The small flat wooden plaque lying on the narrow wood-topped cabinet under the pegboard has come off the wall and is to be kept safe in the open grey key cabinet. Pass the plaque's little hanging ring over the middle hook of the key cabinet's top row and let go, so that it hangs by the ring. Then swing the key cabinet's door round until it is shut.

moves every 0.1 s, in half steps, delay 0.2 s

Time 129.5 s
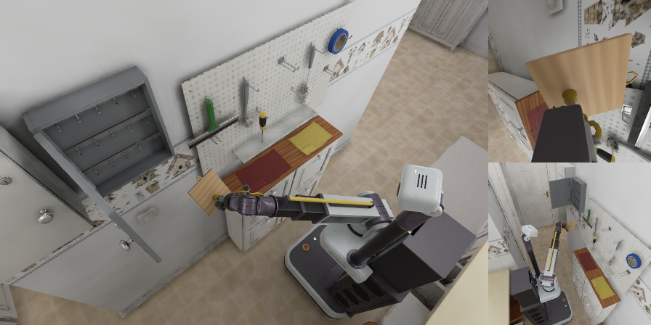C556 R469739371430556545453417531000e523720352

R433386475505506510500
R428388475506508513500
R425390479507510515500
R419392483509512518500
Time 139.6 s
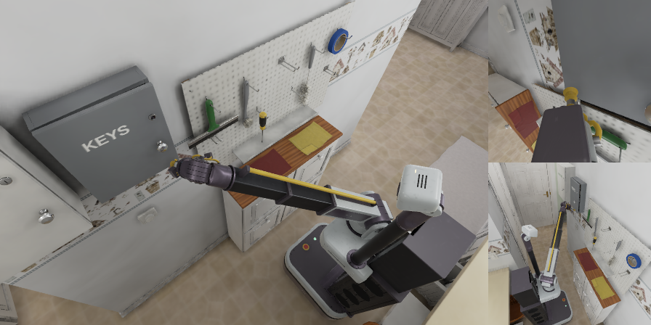C556 R438697382440560553455420539040e488681360

R487500519
R492500510
R499498504
R510496491
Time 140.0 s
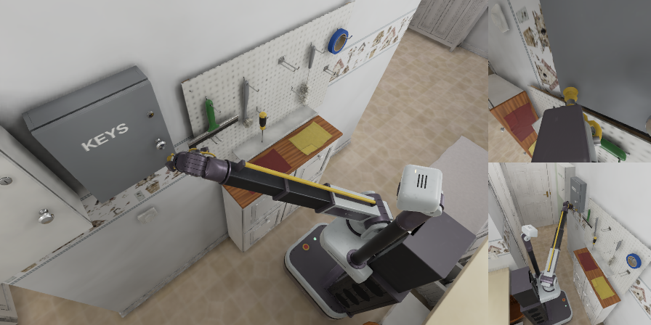C556 R435697387440560552454420539040e485681363

R523494476
R542488457
R554484447
R560482442
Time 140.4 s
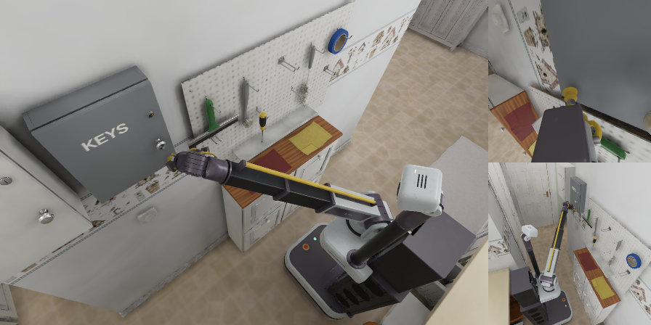C556 R438696384439560552454420539040e489680360

R558484442
R550488452
R538490462
R522494478
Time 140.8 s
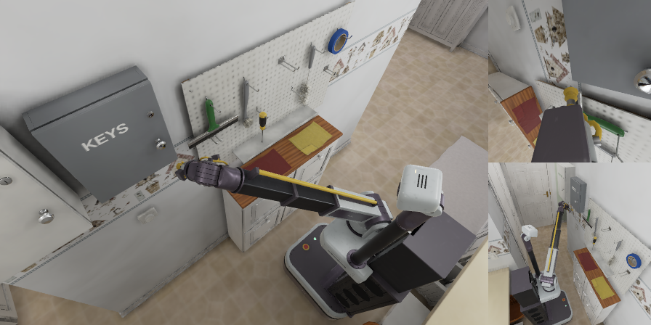C556 R449693373439560552454420539040e499678350

hold
hold
R499500502
hold
